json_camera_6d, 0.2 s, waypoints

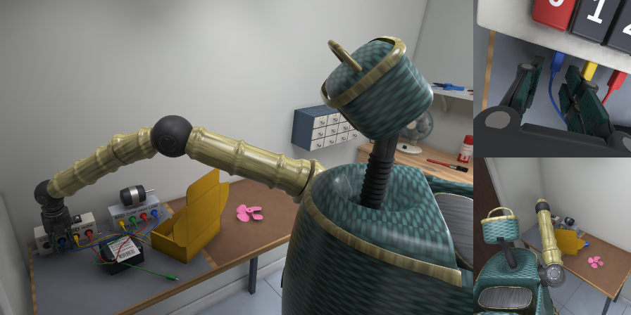R -625 310 1107, -11 85 51, 83 -21 53, 34. Base. Camera 820, 3 -91 -42
{"arm": {"position": [-0.625, 0.310, 1.107], "rotation": [-0.553, -0.482, 0.679, 0.825, -0.205, 0.526], "gripper": 0.034}, "base": [0.000, 0.000, 0.000]}

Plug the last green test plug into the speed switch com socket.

{"arm": {"position": [-0.606, 0.251, 1.079], "rotation": [-0.549, -0.475, 0.687, 0.829, -0.203, 0.522], "gripper": 0.030}, "base": [0.000, 0.000, -0.001]}
